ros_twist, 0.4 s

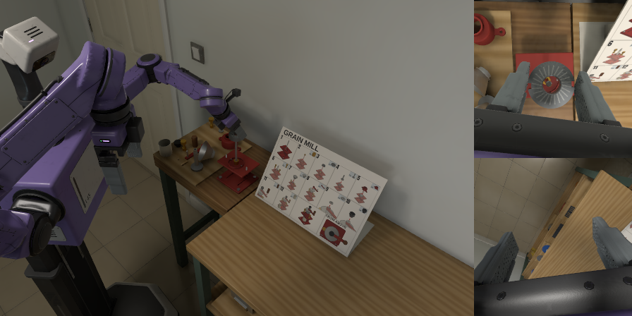R 354 -233 601, 0 0 -100, 0 100 0, 94. L 526 362 255, 39 32 -87, 63 -77 0, 57. Base. Camera 606 -742 1085, -6 75 -66, 100 7 -1

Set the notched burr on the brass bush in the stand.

right_twist: {linear: {x: 0.000, y: 0.000, z: 0.000}, angular: {x: 0.00, y: 0.00, z: 0.00}}
right_gripper: {position: 0.094}
left_twist: {linear: {x: -0.001, y: 0.002, z: -0.081}, angular: {x: 0.02, y: -0.02, z: 0.00}}
left_gripper: {position: 0.048}
cmd_vel: {linear: {x: 0.000, y: 0.000}, angular: {z: 0.000}}
